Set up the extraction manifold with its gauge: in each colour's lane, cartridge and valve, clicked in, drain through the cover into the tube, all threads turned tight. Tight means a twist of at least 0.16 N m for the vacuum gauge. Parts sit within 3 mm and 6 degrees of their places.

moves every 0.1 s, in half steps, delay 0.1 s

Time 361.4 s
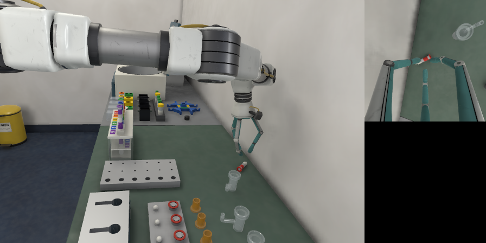C523 R567612447518598498402518509032t500478699i519511699m480511699e514513370

R496552498
R496528498
R496512496
hold
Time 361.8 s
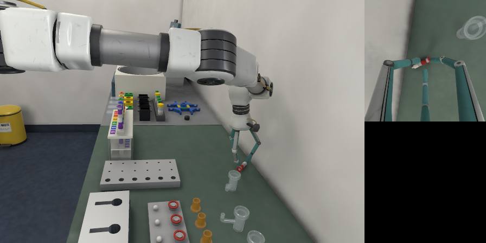C523 R567622447518598499402518509032t500478699i519511699m480511699e513515374

hold
hold
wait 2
R494512495
R494528495
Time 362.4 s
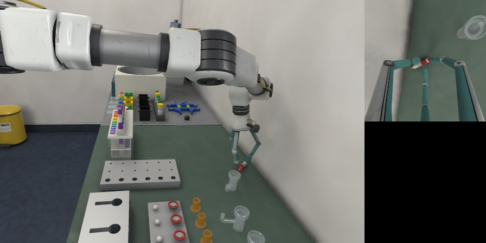C523 R567622447518598499402518509032t500478699i519511699m480511699e513515374

R494538495
R496536496
R496522496
hold
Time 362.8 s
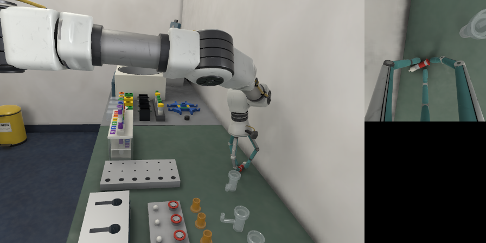C523 R567628447518598499402518509032t500478699i519511699m480511699e513516377

hold
hold
Rt500505500i495497500m504498500
Rt500511500i490495500m509495500
Rt500512500i490494500m509495500
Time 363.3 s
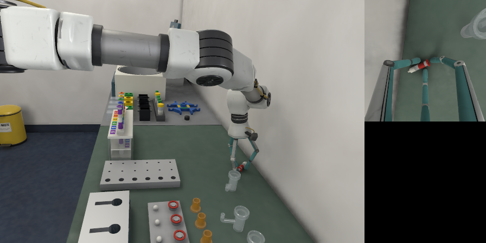C523 R567630447518598499402518509030t500479699i518510699m481511699e513516378

Rt500505500i496498500m504498500
Rt500502499i497498499m503498499
Rt500507497i491495496m509494496
Rt500512495i485491493m515490493
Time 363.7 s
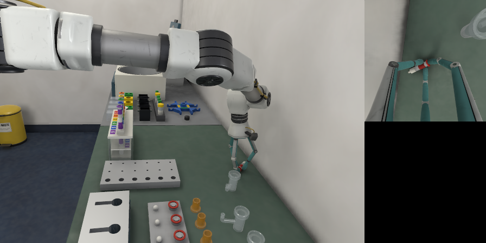C523 R567629447518598499402518509015t500487700i512507700m487508700e513516377

Rt500514495i485491494m516489493
Rt500513495
Ri488492495
Rm515488494
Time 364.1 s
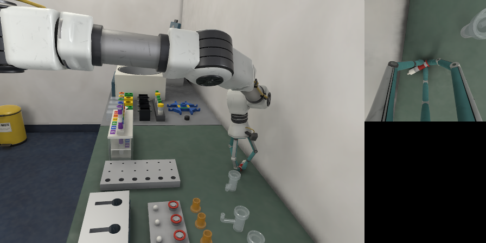C523 R567629446518598499402518509011t500489699i508506698m489508699e513516377

hold
hold
R494476499
R490458501
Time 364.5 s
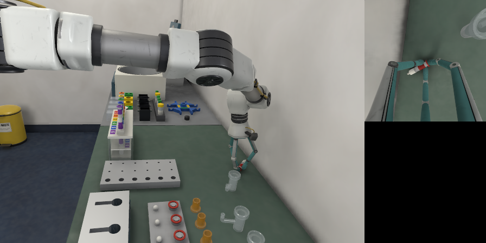C523 R567629447518598499402518509011t500489698i508506698m489508699e513516378

R475446514
R455452526500502500500m514487493
R431468548
R412482564
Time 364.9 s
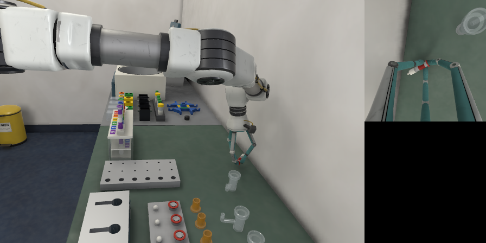C523 R563623449518598499402518509011t500489698i508506698m489507699e513515375

R399492575
R394496579
R392496581e483500571
R392496581e479496574
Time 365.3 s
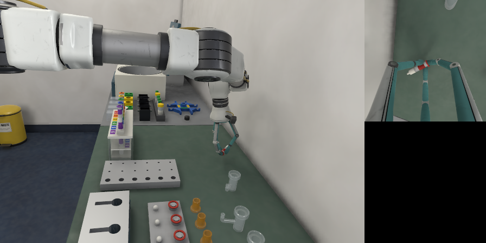C523 R548621461518598499402519510011t500489699i508505698m488507699e512515381

R399496575m514486493e475494574
R407496568
R427496554
R444496539
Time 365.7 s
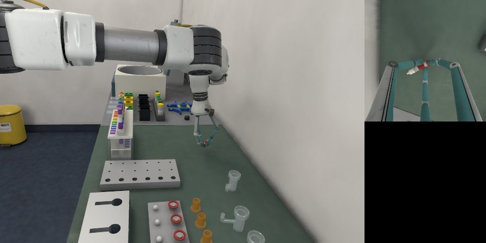C523 R530621475518598499402519510011t500488699i508505698m488507699e508514393

R468496521
hold
Ri490492496
hold
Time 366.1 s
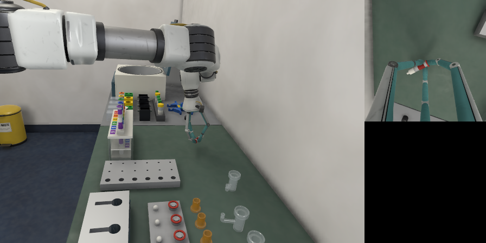C523 R523621481518598498402518510011t500488699i508505698m488507699e506514399

hold
hold
hold
R499496494
hold
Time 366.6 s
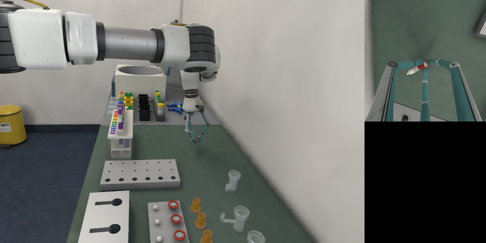C523 R523621481518598499402518510011t500488699i508505699m488507699e506514399

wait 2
Rt499512496i491493496m515486493
hold
B501500500
B507499500
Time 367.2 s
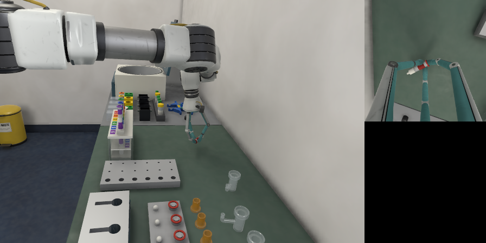C523 R523621480518598499402518510011t500488699i508505699m488506699e506514398

B520499500
B535499500
B547498500
Rt499512496i492493496m515485492 B555498500
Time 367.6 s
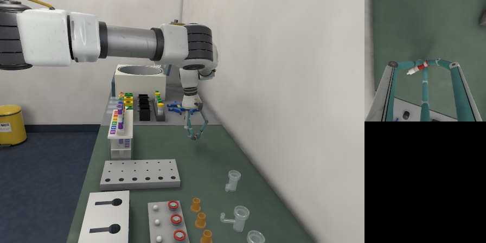C523 R522621491518598499402518510011t500488699i508505699m488506699e505514406

B561498499
B562498499
B559498500
B552498501
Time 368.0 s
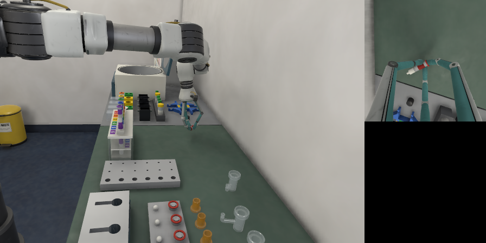C523 R518621516518598498402518510011t500488699i508505698m488506698e501514431

Rt499513496i493494497 B543498500
B530499500
B515500500
hold
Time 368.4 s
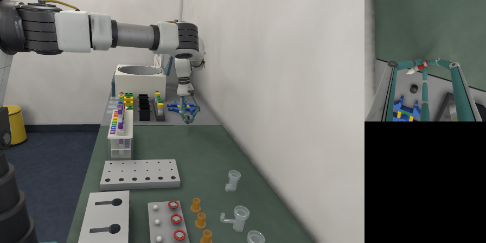C523 R516621533518598498402518510011t500487699i508505699m488506698e499514449

hold
hold
hold
hold
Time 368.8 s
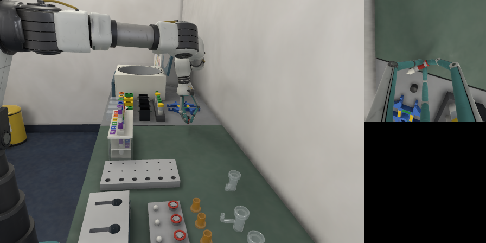C523 R516621532518598499402518510011t500487699i508504699m488506698e498514450

Rt499513495i494494497
hold
hold
R485484493499504510500
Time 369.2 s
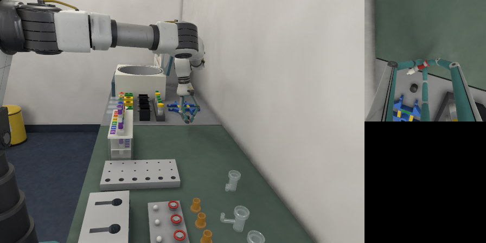C523 R516621532518598498402518510011t500487699i508504699m488506698e498514450

R467470485498510522500
R446454475495520538500
R429442465491526551500
R415430460486530561500
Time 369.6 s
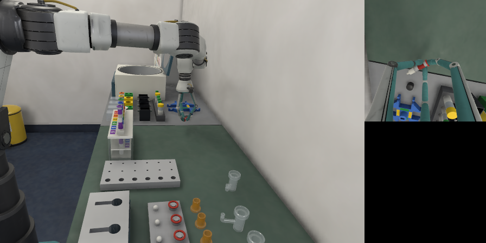C523 R511617530507600496401508515011t500487699i508504699m488506698e499514448

R405424457482532569500
R398422455477534572500
R396422454473534572500
R396424452469532572500
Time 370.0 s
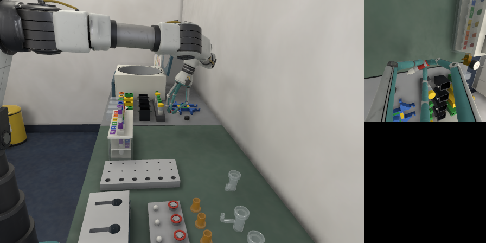C523 R490603522463592488412469537011t500487699i508504699m489506698e501514444

R394426452467530571500
R394428454465528571500
R392428452463526571500
R392430452459522573500
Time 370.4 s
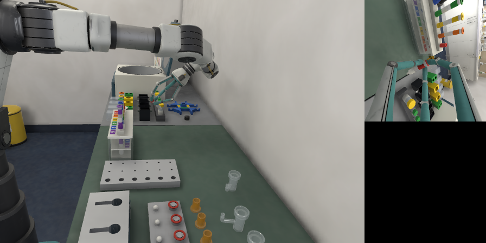C523 R469589514427566483439447559011t500487699i508504699m489506698e502516442

R392432452457520570500
R398438457460514567500
R407444459462512559500
R425458467470508547500
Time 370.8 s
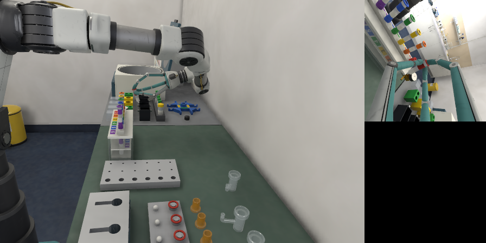C523 R450576506405526480469446578011t500487699i508504699m489506698e502517439

R442476473477506536500
R463502483486502523500
R479520490
R488522495497500506500
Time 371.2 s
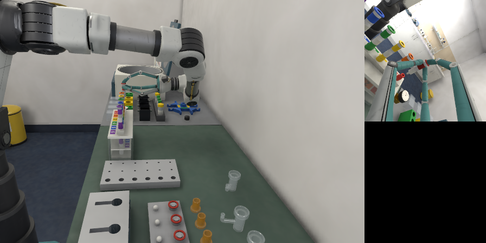C523 R441571502402505481481451585011t500487699i508504699m489506698e503519438

Rt499514495i495494497m514486493
hold
hold
hold
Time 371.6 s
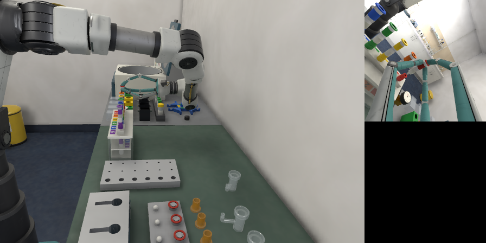C523 R440574502402502481483452586011t500487699i509504698m489506698e502520440

R498498498500500498500
hold
R498496498
hold
hold
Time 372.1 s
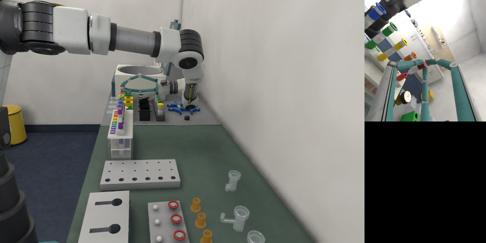C523 R440574502402503481482452586011t500487699i509504698m489506698e502520440

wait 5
R496506498
R496514498
R496520498e492504521
R496520498
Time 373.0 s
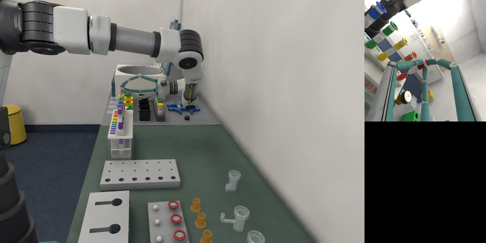C523 R440575502402503481482452586011t500487699i509504698m489506698e502520440

hold
hold
hold
hold
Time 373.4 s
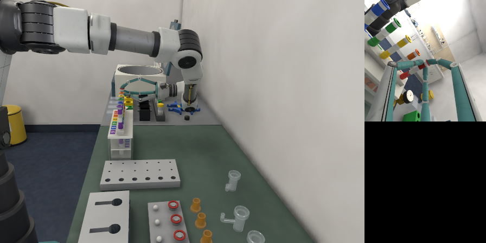C523 R439577502402502481483452586012t500488699i510505699m490507698e501521442

R498510498t499523491i482486492m521479488
R498518498t499531486i473481486m529474481
R498524498t499531486m530474481
R500528498t499528488i473480485m530473481
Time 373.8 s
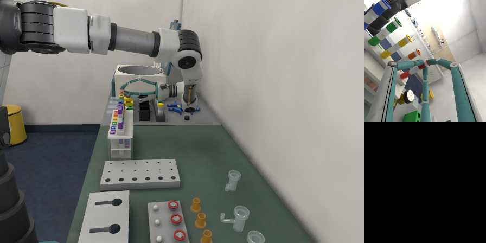C523 R439578502402502481483452586010t500489698i510506699m490507698e501521443

R500526498t499527489i472479485m529471481
Ri466480481m532479482
hold
hold
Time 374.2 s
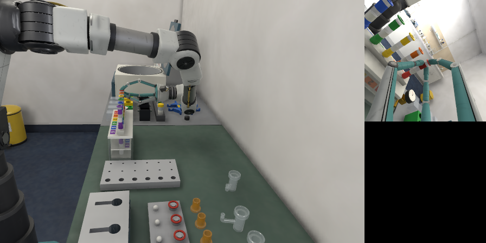C523 R439580502402501481483452586011t500490697i511507699m492509698e500522445

hold
R504514500t500523490i468479482m528478484
Rt500519492i472481485m523480487
R504514500t500516494i475483488m520482490
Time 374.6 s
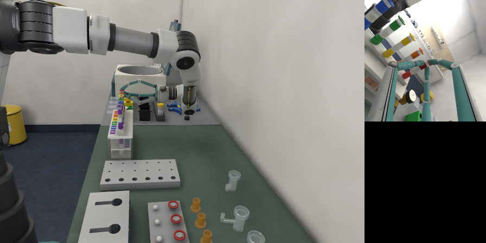C523 R439580502402501481483452586011t500491697i511509699m492511698e500522445

Rt500512496i482488492m514487493
R502512500t500504499i493496498m505495498
Rt500500499i499500500m499500500
Rt500499500i499500500m498500500
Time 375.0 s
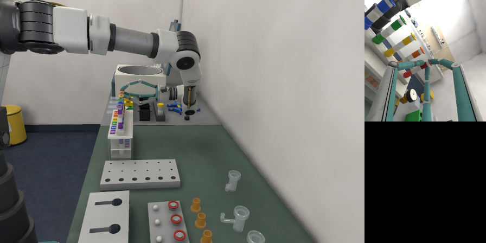C523 R440581502402502481483452586015t500490698i514510700m493512698e500522445

Rt500499500i499499499m497500500
Rt500498500i498499499m497500500
Rt500498499m497501500
Rt500498499i496499498m499501500
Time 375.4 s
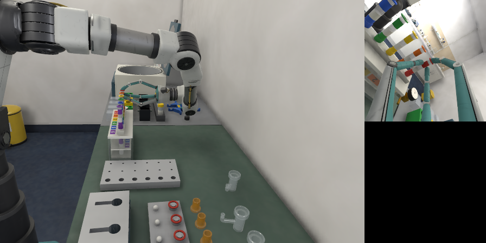C523 R440582502402502481482452586021t500487698i518512701m490512698e500522445

Rt500497500i497499498m498501500
R498492498t500493502i499500498m494500501
R498484498t500493502i500499499m493499501
R498478498t500495501i500499499
R496474496t500497501i501500500m497499501
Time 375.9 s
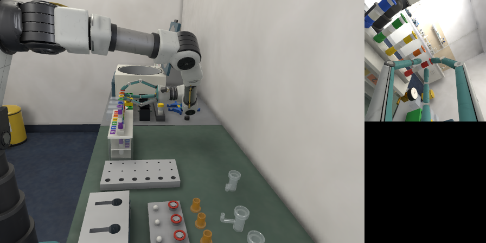C523 R440581502402503481482452586029t500480699i518512699m484513699e500522444

R496480496m498499500
Ri501500501
hold
hold
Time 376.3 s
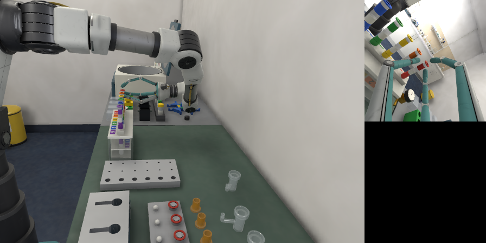C523 R440578502402503481482452586032t500477700i519511699m481511699e501521442

R514492501
R530482503
R542464506
R544444506t500498500i503501500m498501500
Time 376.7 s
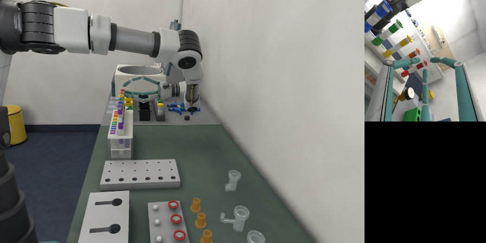C523 R443576503402503481482452586033t500477700i519511700m480511699e501521442

R546422506t500492500i507504500m493504500
R548408506t500487500i512507500m489507500
R548408504
R544414504i505503500m495503500
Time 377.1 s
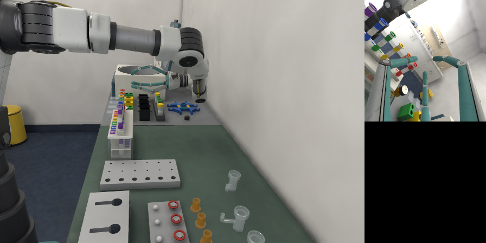C523 R452564504402503482482452586054t500466700i529517700m472517699e502519439

R534432503
R524448502
R512470501
R504484498
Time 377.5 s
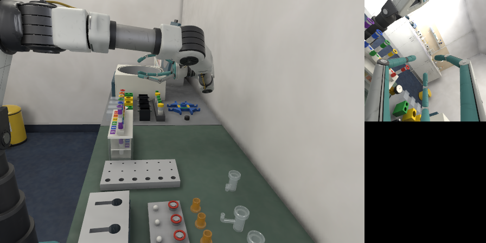C523 R458553505402503482482452586060t500464700i531518700m469518699e503517437

hold
hold
hold
hold
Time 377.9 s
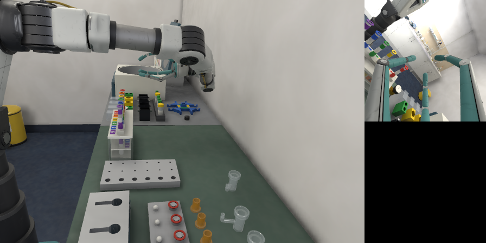C523 R459552506402503481482452586060t500464700i531518700m469518699e503517437

hold
hold
hold
hold
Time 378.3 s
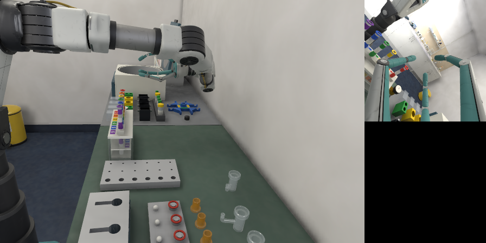C523 R458552506402503481482452586060t500464700i531518700m469518699e503517437

done
